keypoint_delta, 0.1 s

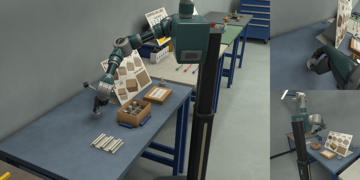R -225 814 1456, -36 93 5, 14 0 99, 22, tips 15 28 124, 24 64 126, 6 66 125, -10 40 66, -21 39 59. Base. Camera 878, 0 43 90, 100 0 0

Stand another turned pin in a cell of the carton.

R500500500501499506499499492t500501500i500497500m500494500r500500500l499500500 B500500500
